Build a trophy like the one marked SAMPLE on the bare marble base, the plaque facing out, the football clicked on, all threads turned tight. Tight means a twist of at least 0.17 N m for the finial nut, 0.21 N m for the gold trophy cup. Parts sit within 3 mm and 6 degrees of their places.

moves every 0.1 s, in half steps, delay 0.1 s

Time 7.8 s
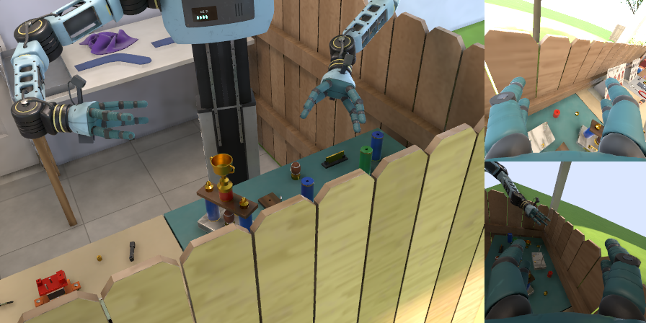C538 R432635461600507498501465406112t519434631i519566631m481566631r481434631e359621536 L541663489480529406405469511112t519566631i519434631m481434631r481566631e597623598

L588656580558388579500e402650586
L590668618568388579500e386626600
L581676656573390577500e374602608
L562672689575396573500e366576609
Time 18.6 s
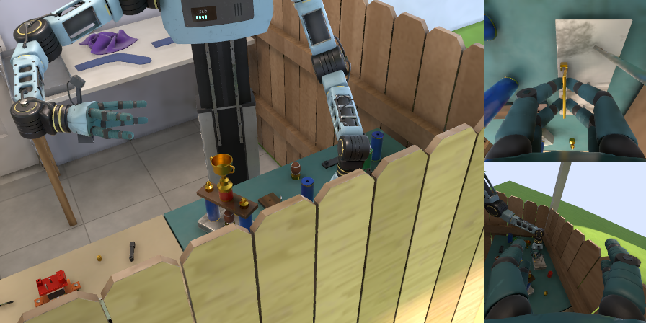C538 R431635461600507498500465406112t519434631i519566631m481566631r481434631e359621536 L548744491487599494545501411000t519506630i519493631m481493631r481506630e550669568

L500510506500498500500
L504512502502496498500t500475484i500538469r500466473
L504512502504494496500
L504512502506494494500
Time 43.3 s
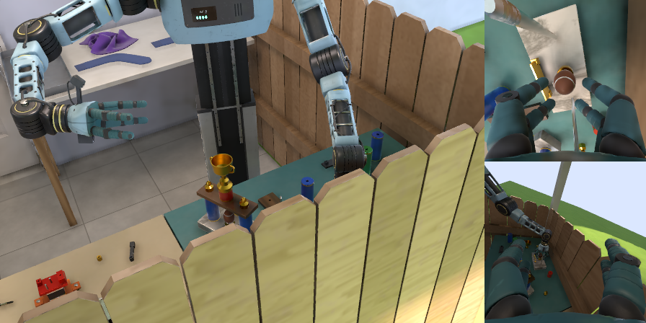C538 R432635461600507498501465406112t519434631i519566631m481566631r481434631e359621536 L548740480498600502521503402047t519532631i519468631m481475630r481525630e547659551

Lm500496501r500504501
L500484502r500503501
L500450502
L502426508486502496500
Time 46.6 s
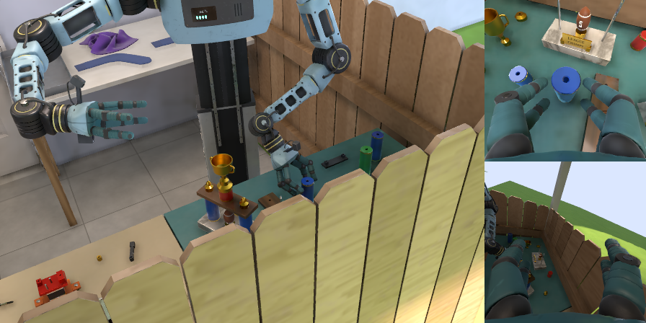C538 R431635461600507498500465406112t519434631i519566631m481566631r481434631e359621536 L526741519553571453433500426049t519533631i519467631m481467631r481533631e554672587

hold
hold
hold
Lt500490500i500510500m500510500r500490500
Lt500493499i500510498m500510498r500490498
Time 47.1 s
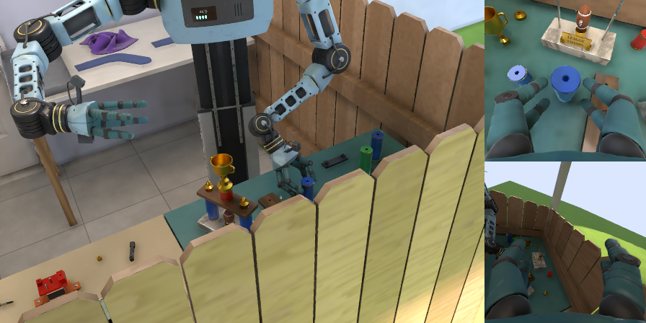C538 R431635461600507498500465406112t519434631i519566631m481566631r481434631e359621536 L526741519553571453433500426049t519533631i519468631m481468631r481532631e554672586

Lt500497500i500504500m500504500r500496500
Lt500496500i500504500m500504500r500496500
Lt500490498i500514497m500514497r500486497
Lt500480494i500529489m500529489r500471489
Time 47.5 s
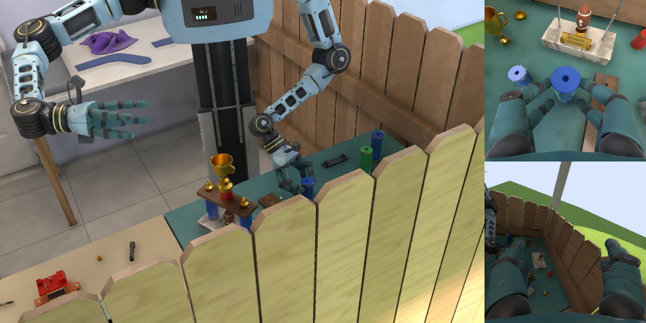C538 R432635461600507498501465406112t519434631i519566631m481566631r481434631e359621536 L526741519553571453433500426035t519526631i519475631m481476631r481524631e554672587

Lt500475490i500537481m500534482r500466482
Lt500479492i500532485m500519490r500481490
Lt500481494i500528489m500508497r500492497
Lt500486496i500522493m500502500r500498500
L502486502496496504500t500488498i500518495m500499502r500502502
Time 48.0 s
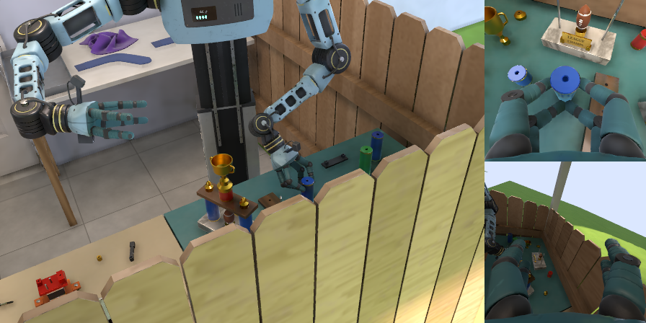C538 R432635461600507498500465406112t519434631i519566631m481566631r481434631e359621536 L526741519553571453433500426031t519523630i519476631m481494625r481506625e554672587

L504456500488488512500t500491498i500514496m500495502r500505502
L510434498477472528500t500493499i500511498m500493503r500507503
L520426494463452549500t500495499i500509498m500492503r500508503
L526430490453434567500t500496499i500507498m500493502r500507502
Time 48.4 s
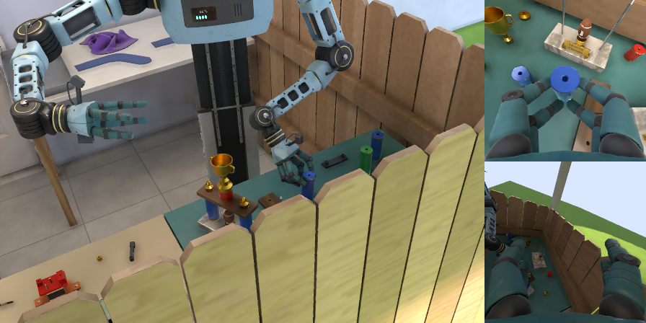C538 R431635461600507498500465406112t519434631i519566631m481566631r481434631e359621536 L526734519550572452441488420032t519524631i519475631m481489628r481511628e557671588

L530436485447424575500t500497500i500507499m500494502r500506502
L532442485447418579500i500506499m500495501r500505501
L532448485452416581500r500503501e513488560
L530452485454414581500i500505499e505490560
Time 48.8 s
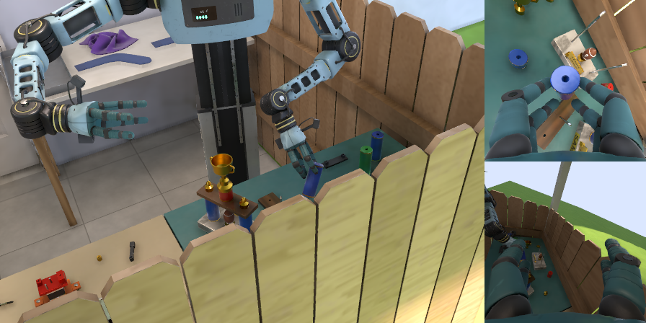C538 R432635461600507498501465406112t519434631i519566631m481566631r481434631e359621536 L531723517539578450491449414033t519525632i519475631m481482630r481518630e563668596

L530456485458412581500r500502500e495494558
L528458487462412583500t500497499m500499500e489496554
L528460487466412583500i500504499r500501500e479500552
L528462487470412585500t500496499i500506499r500499500e469504551
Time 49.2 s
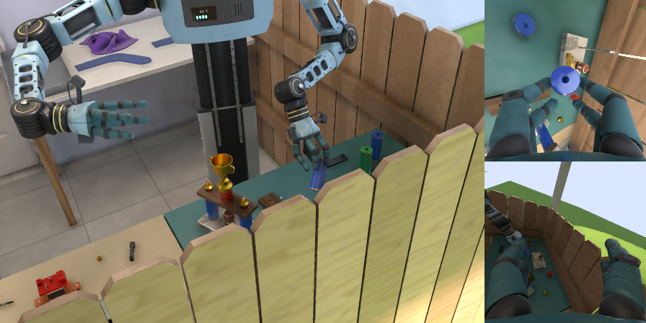C538 R432635461600507498501465406112t519434631i519566631m481566631r481434631e359621536 L535716514526581448556443440033t519525632i519475631m481481630r481520630e563667606

L528462487472410585500t500494498i500510497m500504499r500496499
L528462487476410584500t500492498i500513497m500507498r500493498
L528464487480410584500
L528466487486410586500i500511497m500503499r500497499
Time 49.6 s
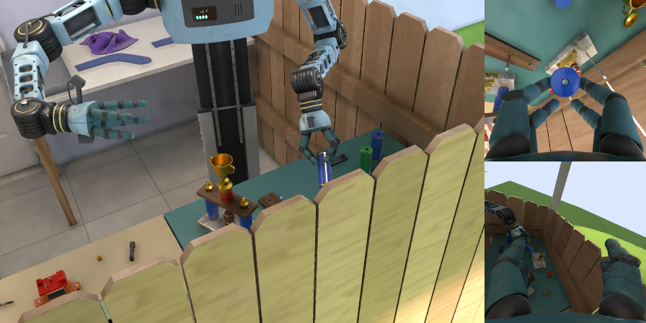C538 R432635461600507498501465406112t519434631i519566631m481566631r481434631e359621536 L539710511513583445596476487032t519524631i519475631m481485629r481516629e557668614

L528466487488410586500t500494499i500509498m500499501r500501501e420522508
L530468487492410586500t500496499i500508498m500497501r500503501e414524494
L532470485496410588500i500506498m500496501r500504501e414526478
L534472483500410588500t500497499i500505499m500496501r500504501e417524462
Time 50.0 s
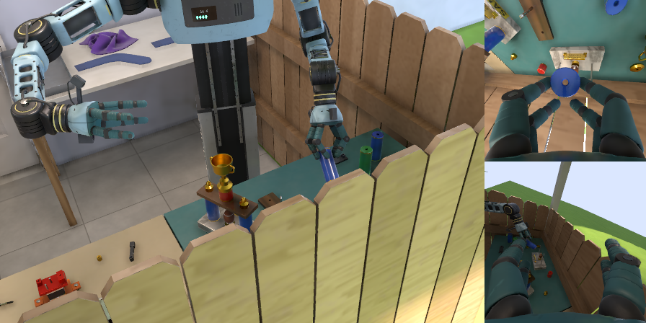C538 R432635461600507498501465406112t519434631i519566631m481566631r481434631e359621536 L543704509500583444590525537033t519524631i519475631m481485629r481516629e545671616

L536474483504410588500e423522445
L538476481508412588500t500495499i500508498m500500501r500500501
L540480479510412590500t500493499i500512497m500504499r500496499
L542484477514414590500t500492498i500513496m500506498r500494498
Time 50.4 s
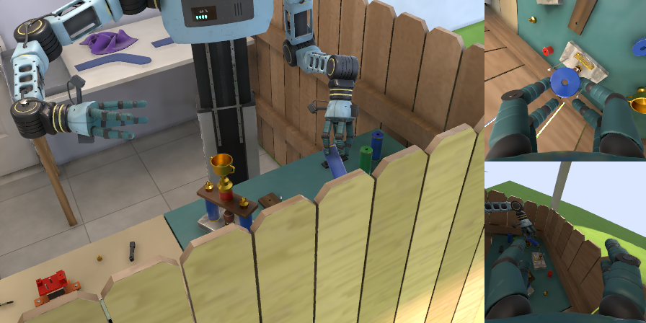C538 R432635461600507498500465406112t519434631i519566631m481566631r481434631e359621536 L549699506488581442539557572033t519524631i519475631m481482630r481518630e532675609

L544490475518414590500t499493498i500511497m500504498r500496498
L547496473522416590500t499495499i500509498m500499500r500501500
L551502471526416590500t500496499i500507498m500496501r500503501
L555508469528418589500i500506499m500495502r500504502
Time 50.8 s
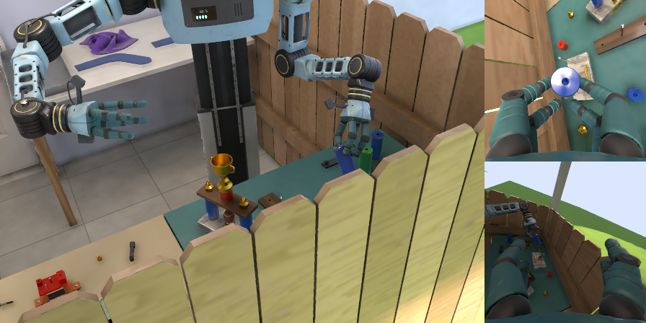C538 R432635461600507498500465406112t519434631i519566631m481566631r481434631e359621536 L556697501475577441470552580032t518524631i519476631m481486629r481515629e525677594

L557512467532422589500t500496499r500504501
L559514465529432577500m500499500r500501500
L559514465523450558500i500507498
L549512473515468536500t500495499i500508498m500501500
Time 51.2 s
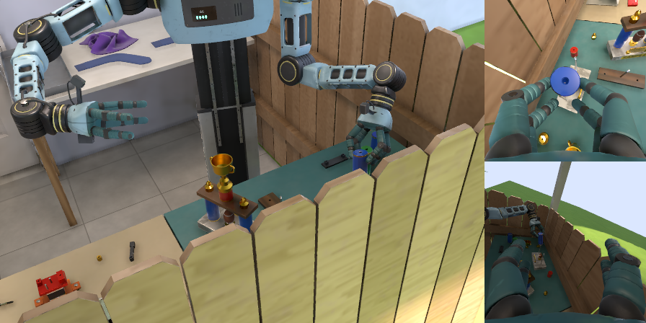C538 R432635461600507498500465406112t519434631i519566631m481566631r481434631e359621536 L565699495463572441423512562033t518524631i519475631m481482630r481518630e527675578

L532508485t500494499i500510498m500502500r500498500
L516504496504492506500i500511497m500503499r500497499
Li500510497
Lt500495499i500508498m500500499r500501500
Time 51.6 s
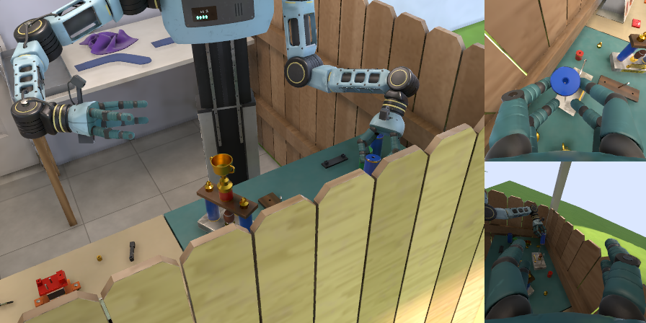C538 R432635461600507498501465406112t519434631i519566631m481566631r481434631e359621536 L570700492461570441416500555032t518524631i519476631m481484630r481516629e531673572

Lt500496499i500506499m500498501
Lm500497501r500503501
Li500505499m500497501r500503501
L500502502
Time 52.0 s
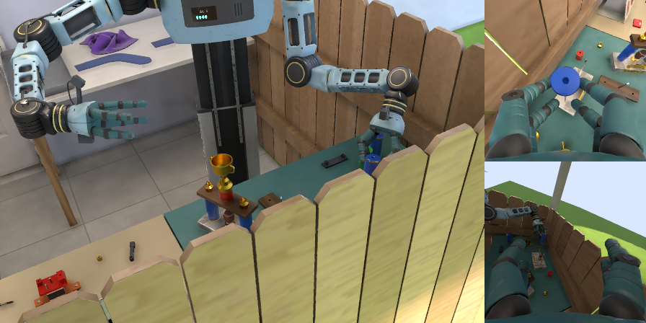C538 R432635461600507498501465406112t519434631i519566631m481566631r481434631e359621536 L570700492461571441416500554033t518524631i519475631m481482630r481518630e531673572

L496508498t500497499
L494516494498498500500t500496499i500507498m500501500r500499500
L494520494t500495499i500509498m500502500r500497500
L498518498t500493499i500512497m500505499r500495499
L500516500m500504499
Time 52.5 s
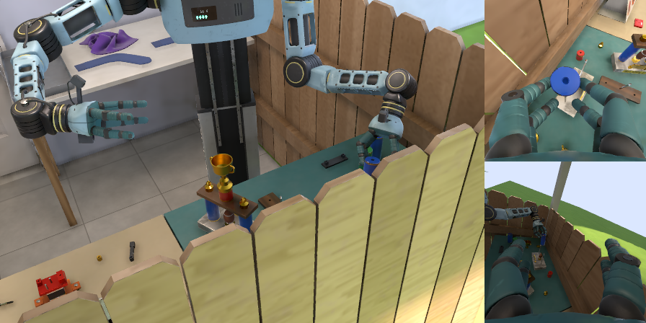C538 R432635461600507498501465406112t519434631i519566631m481566631r481434631e359621536 L569702491462570440416500554033t518524631i519475631m481482630r481518630e531673572

L502514502t500494499i500509498m500501500r500499500
L502514502t500495499i499507498m500498500r500502500
L502514502t500496499i499506499m500496501r500504501
Lt500497499i499505499m500496501r500504501
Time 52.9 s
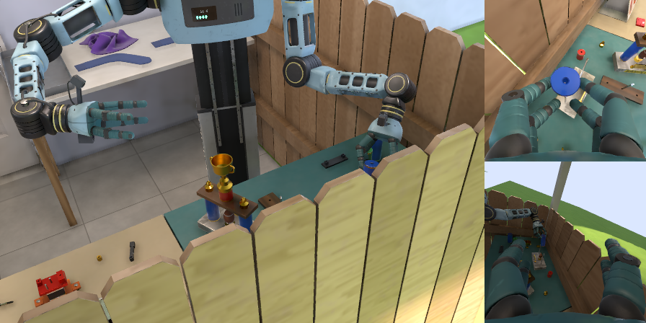C538 R432635461600507498501465406112t519434631i519566631m481566631r481434631e359621536 L569704491462570440416500554032t518524631i519476631m481485629r481515630e531673572

Li499505499m500497501r500504501
Li499505499m500497500
Li499504499m500498500
Lt500496499i499507498m500501499r500499499
Lt500494499i499510498m500505499r500495499
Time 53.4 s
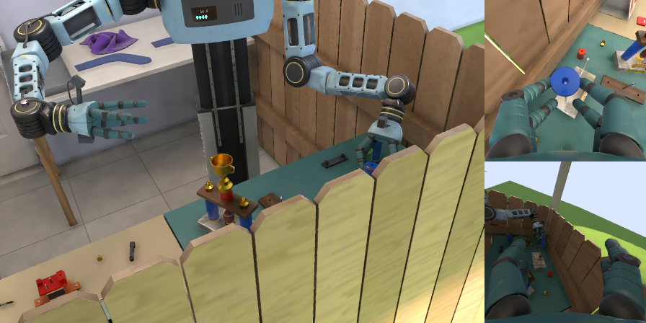C538 R432635461600507498501465406112t519434631i519566631m481566631r481434631e359621536 L569705491462570440416500554033t518524631i519475631m481480630r481520631e531673572

L500516502t500492498i499513497m500507498r500493498e498498494
L500542504i499513496m500507498r500494498e498500496
L502566504t500493498i499511497m500502499r500498499
L502580504498500500500t500495499i499508498m500498501r500502501
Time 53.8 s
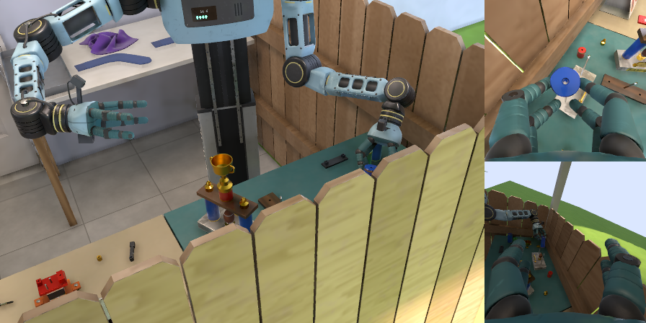C538 R432635461600507498500465406112t519434631i519566631m481566631r481434631e359621536 L569709491462570440416500554032t518524631i519476631m481487628r481514629e530673572

L502584504t500496499i499507498m500496501r500504501
L502584504498500500500i499506499m500495502r500505502
L502584504t500497499i499505499m500496501r500504501
L502586504498500502500i499505499
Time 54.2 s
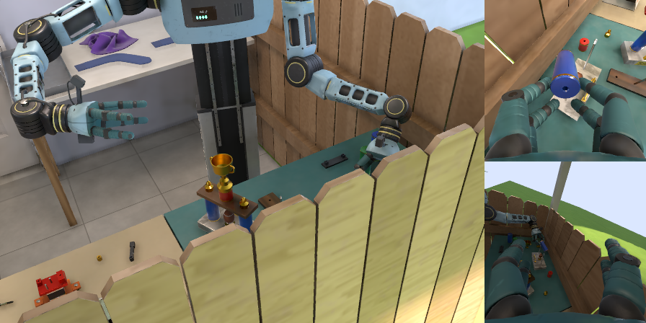C538 R432635461600507498500465406112t519434631i519566631m481566631r481434631e359621536 L569722491461569439416500554031t518523631i519476631m481483630r481517630e532674573

L502574504t500498500
L502554502t500501501i500498501m500496501r500504501
L502532502
hold
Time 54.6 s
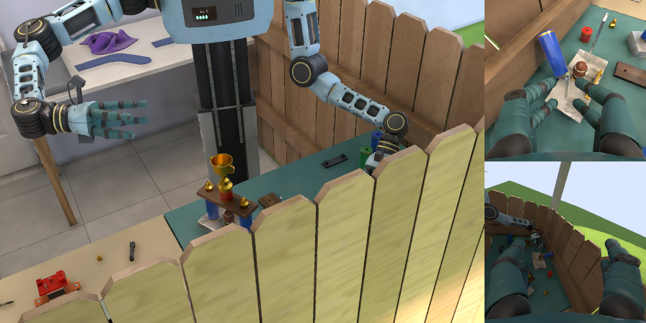C538 R432635461600507498501465406112t519434631i519566631m481566631r481434631e359621536 L569733491460568439416500554026t518522631i519479631m481480630r481520631e535673572

Li500499500
hold
hold
L500502502
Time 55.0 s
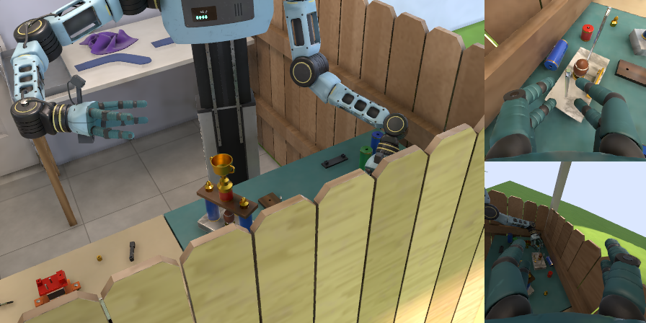C538 R432635461600507498501465406112t519434631i519566631m481566631r481434631e359621536 L569734491461569439416500554028t518522631i519478631m481478631r481522631e536673572

hold
hold
hold
hold
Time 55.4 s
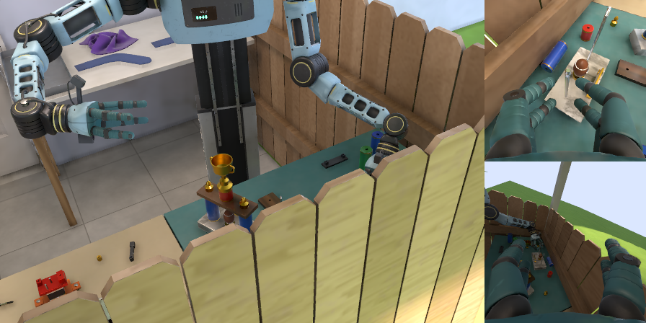C538 R432635461600507498501465406112t519434631i519566631m481566631r481434631e359621536 L569734491461569439416500554028t518522631i519478631m481478631r481522631e536673572

hold
hold
Lt500508500i500492500m500492500r500508500
Lt500511500i500489500m500489500r500511500
hold
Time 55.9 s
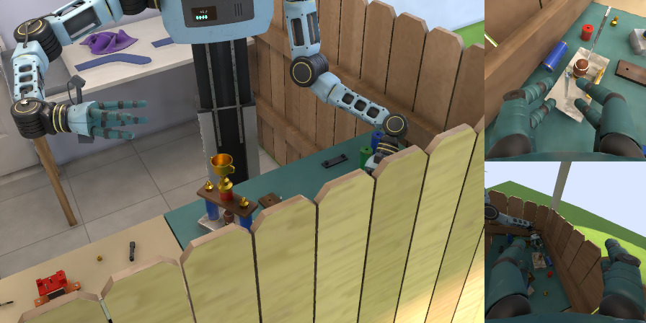C538 R432635461600507498501465406112t519434631i519566631m481566631r481434631e359621536 L569734491461569439416500554032t518524631i519476631m481476631r481524631e535673572

hold
hold
hold
L500492502
L500462502
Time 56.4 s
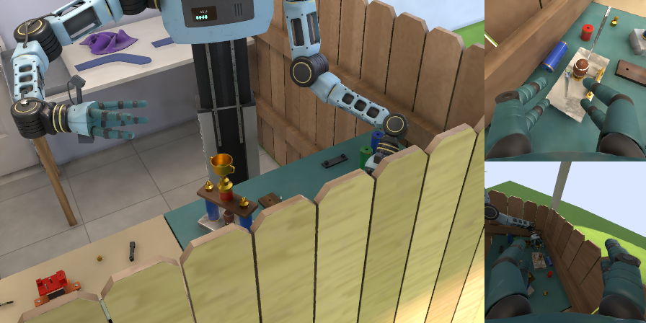C538 R432635461600507498501465406112t519434631i519566631m481566631r481434631e359621536 L569734491461569439416500554050t518533631i519467631m481467631r481533631e536673572

L502434512500498500500
L511418538502492498500
L517422570502486498500e457510539
L526444602504482500500e455512553
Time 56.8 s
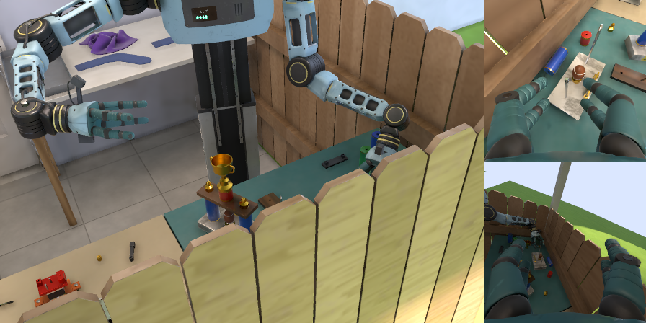C538 R432635461600507498501465406112t519434631i519566631m481566631r481434631e359621536 L570726493462569439415500553050t518533631i519467631m481467631r481533631e532674574

L532468623504478500500e457510561
L537488633504476500500
L537498637504472500500
L537502639504470500500
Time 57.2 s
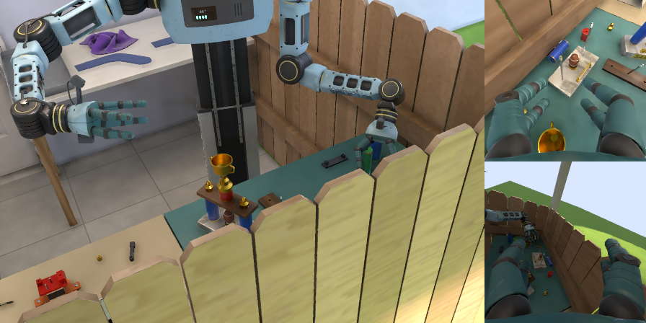C538 R432635461600507498501465406112t519434631i519566631m481566631r481434631e359621536 L574718510470571436409500542050t518533631i519467631m481467631r481533631e525676584

L537504639504468500500e470498585
L537504639502468500500e478494600
L537504639500468500500e484488608
L539504639498468500500e484480608
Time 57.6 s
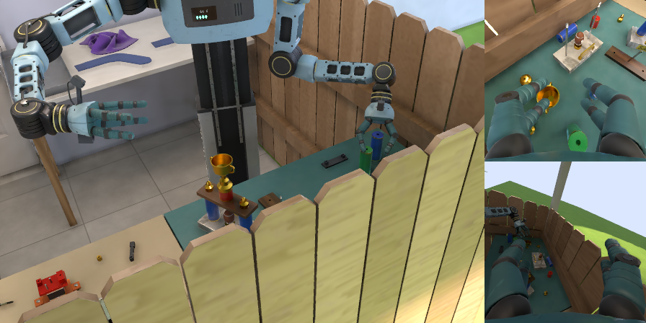C538 R432635461600507498501465406112t519434631i519566631m481566631r481434631e359621536 L580718533482572433403500526050t518533631i519467631m481467631r481533631e519676597

L539504639498470500500e488474608
L539506639498470500500e488470596
L537514635498474500500e494468590
L532534623496476500500e497470570
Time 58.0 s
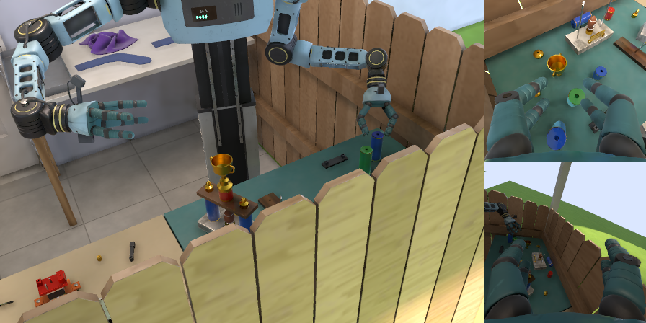C538 R432635461600507498501465406112t519434631i519566631m481566631r481434631e360621536 L586719555494572431400500508050t518533631i519467631m481467631r481533631e517672615

L528554601496480500500
L519568566498486500500
L511568534
L502548512
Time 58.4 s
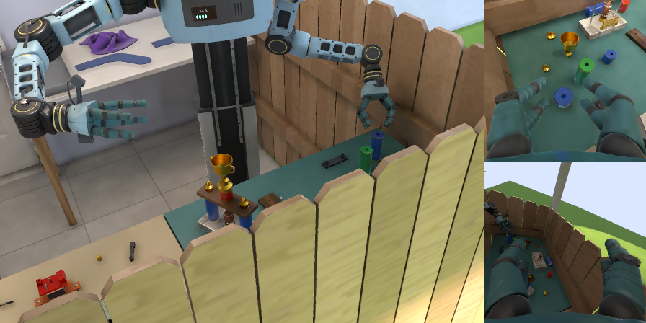C538 R432635461600507498501465406112t519434631i519566631m481566631r481434631e360621536 L591725572502570429400500497050t518533631i519467631m481467631r481533631e517669623

L500528504
hold
hold
hold
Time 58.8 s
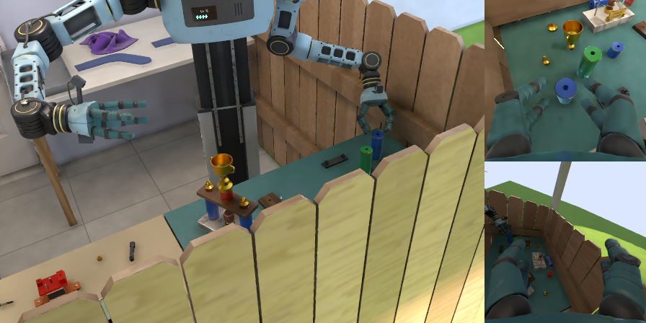C538 R432635461600507498501465406112t519434631i519566631m481566631r481434631e360621536 L592731573503570429400500495050t518533631i519467631m481467631r481533631e518669622

hold
hold
L502514504500498500500
L502526504
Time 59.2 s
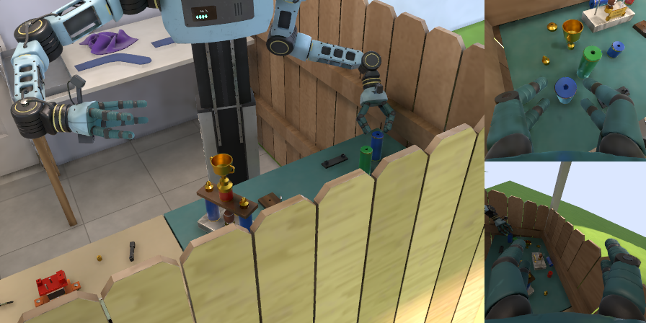C538 R432635461600507498501465406112t519434631i519566631m481566631r481434631e360621536 L592731573503571429400500495050t518533631i519467631m481467631r481533631e518669622

L502540504
L500544502
L500542502
L500536502
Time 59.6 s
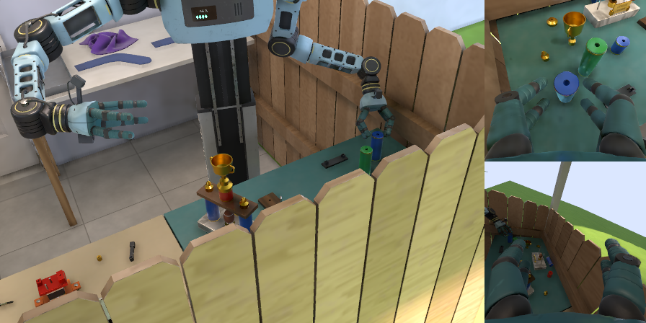C538 R432635461600507498501465406112t519434631i519566631m481566631r481434631e360621536 L592737574504570429400500495050t518533631i519467631m481467631r481533631e520670621

L500524504
hold
hold
hold
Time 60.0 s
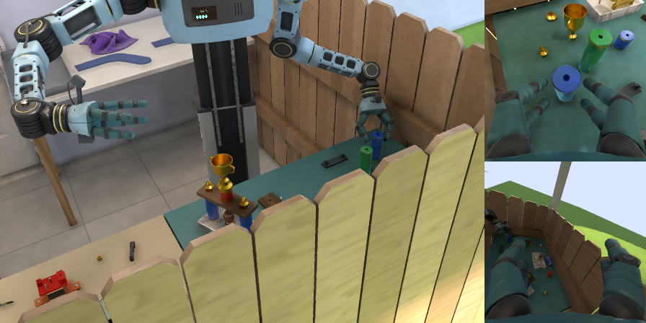C538 R432635461600507498501465406112t519434631i519566631m481566631r481434631e360621536 L592741574504571429400500495050t518533631i519467631m481467631r481533631e521671620

Lt500494500i500506500m500506500r500494500
Lt500497500i500504500m500504500r500496500
Lt500488497i500518496m500518496r500482496
Lt500495500i500505500m500505500r500495500
Lt500496500i500504500m500504500r500496500
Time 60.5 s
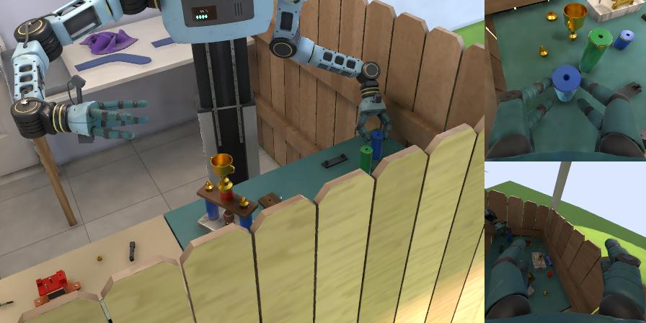C538 R432635461600507498501465406112t519434631i519566631m481566631r481434631e360621536 L592741574504571429400500494034t518526630i519476630m481477630r481523630e521671620

Lt500494499i500511498m500507499r500492498
Lt500484495i500527490m500523491r500476491
Lt500476490i500537482m500533483r500467483
Lt500479492i500532485m500522489r500479489
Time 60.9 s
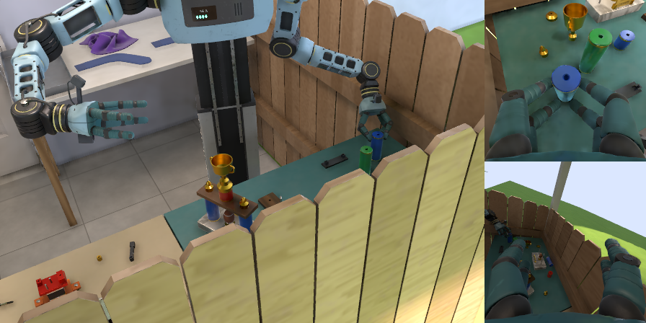C538 R432635461600507498501465406112t519434631i519566631m481566631r481434631e360621536 L592741574504571429400500494031t518525630i519477631m481491626r481508626e521671620

Lt500481494i500529488m500509496r500491496
L500498500t500486497i500523492m500503500r500497500
L500470498t500488497i500519494m500500501r500500501
L502436494500498500500t500491498i500515496m500497502r500503502
